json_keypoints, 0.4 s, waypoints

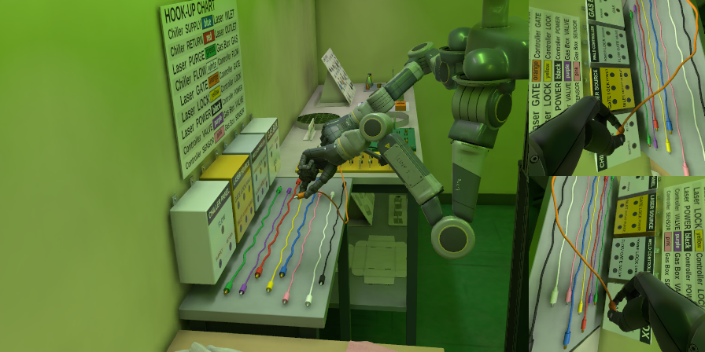R 484 -252 164, 50 -47 -72, 68 74 -1, 2, tips 16 34 124, 16 58 126, 7 45 62, -10 43 56, -22 42 50. L 483 221 211, 50 48 -72, -69 73 1, 1, tips 13 -35 124, 16 -57 126, 7 -45 62, -10 -43 56, -22 -42 51. Base. Camera 266 1499 730, 23 -91 -34, -97 -21 -8
{"right": {"points": [423.7, -195.1, 250.6, 476.8, -260.0, 164.1, 491.7, -243.8, 163.9], "thumb": [15.8, 34.4, 124.4], "index": [15.8, 57.8, 125.8], "middle": [6.5, 45.1, 62.1], "ring": [-10.1, 43.3, 55.7], "little": [-22.2, 41.6, 50.3]}, "left": {"points": [422.8, 163.5, 297.1, 475.3, 228.9, 210.6, 490.0, 213.3, 210.4], "thumb": [13.5, -35.0, 124.3], "index": [15.7, -57.5, 125.8], "middle": [6.8, -45.4, 62.2], "ring": [-10.1, -43.3, 55.7], "little": [-22.0, -41.8, 50.7]}, "base": [0.0, 0.0, 0.000]}

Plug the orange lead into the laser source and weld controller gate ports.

{"right": {"points": [428.1, -164.9, 257.2, 496.6, -210.1, 169.1, 505.7, -191.6, 169.0], "thumb": [16.6, 48.0, 119.6], "index": [17.9, 45.4, 121.7], "middle": [6.4, 45.1, 62.9], "ring": [-10.2, 43.4, 55.6], "little": [-21.8, 41.6, 50.1]}, "left": {"points": [426.2, 164.6, 319.8, 493.8, 211.0, 231.7, 502.9, 193.2, 231.5], "thumb": [16.4, -52.1, 118.3], "index": [18.7, -39.7, 118.9], "ring": [-10.2, -43.5, 55.6], "little": [-21.6, -41.8, 50.7]}, "base": [-0.1, 0.0, 0.000]}
